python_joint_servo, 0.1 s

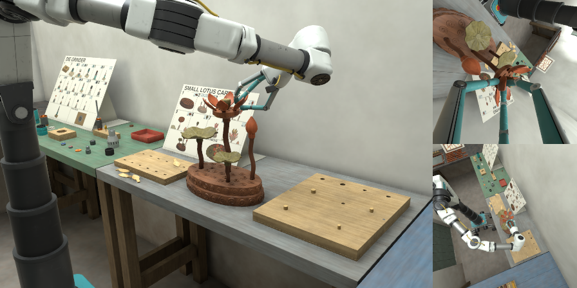R joints 63 65 -79 49 -39 96 61, 522 -395 302, -6 82 -57, -7 56 82, 9, tips 0 -21 198, 6 -1 200, -5 -1 200. Torso joints 487. Base. Camera -303 -1208 543, 63 71 -31, 74 -68 -4
arm.servo_j([1.095, 1.129, -1.377, 0.862, -0.686, 1.671, 1.073])
arm.gripper.move(0.009)
arm.move_thumb(0.000, -0.021, 0.198)
arm.move_index(0.006, -0.001, 0.200)
arm.move_middle(-0.005, -0.001, 0.200)
torso.move(0.487)
base.move(0.000, 0.000, 0.000)

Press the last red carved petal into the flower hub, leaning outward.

arm.servo_j([1.098, 1.131, -1.376, 0.863, -0.687, 1.675, 1.075])
arm.gripper.move(0.011)
arm.move_thumb(0.000, -0.023, 0.198)
arm.move_index(0.006, 0.000, 0.199)
arm.move_middle(-0.006, 0.000, 0.199)
